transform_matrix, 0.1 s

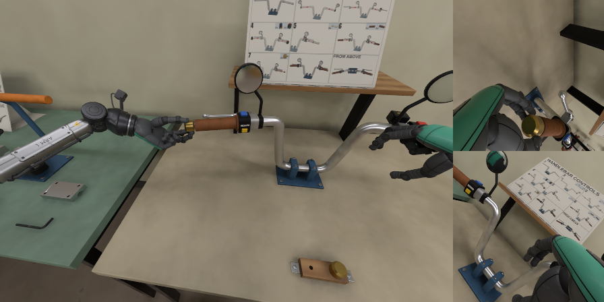R 423 -339 265, 43 17 -89, 83 32 46, 54, tips 15 12 124, 23 81 125, 6 81 125, -10 41 66, -22 40 59. L 553 143 255, 12 -98 17, -29 13 95, 30, tips 15 -24 124, 24 -69 126, 6 -69 126, -10 -42 56, -22 -42 51. Base. Head 3 34. Camera 142 5 525, 75 4 -66, 5 -100 -1
right matrix: -0.359 0.829 0.429 0.423 0.933 0.318 0.166 -0.339 0.001 0.460 -0.888 0.265; gripper: 0.054; thumb: 0.015 0.012 0.124; index: 0.023 0.081 0.125; middle: 0.006 0.081 0.125; ring: -0.010 0.041 0.066; little: -0.022 0.040 0.059
left matrix: 0.951 -0.285 0.118 0.553 0.160 0.129 -0.979 0.143 0.264 0.950 0.168 0.255; gripper: 0.030; thumb: 0.015 -0.024 0.124; index: 0.024 -0.069 0.126; middle: 0.006 -0.069 0.126; ring: -0.010 -0.042 0.056; little: -0.022 -0.042 0.051
base: 0.000 0.000 0.000
head: 0.050 0.601

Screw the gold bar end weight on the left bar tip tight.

right matrix: -0.359 0.829 0.429 0.423 0.933 0.318 0.167 -0.340 0.002 0.461 -0.888 0.265; gripper: 0.053; index: 0.024 0.081 0.125; little: -0.021 0.040 0.059
left matrix: 0.987 0.012 0.163 0.553 0.158 0.183 -0.970 0.143 -0.041 0.983 0.179 0.256; gripper: 0.033; thumb: 0.016 -0.022 0.124; index: 0.023 -0.070 0.126; middle: 0.006 -0.070 0.126; little: -0.021 -0.042 0.051
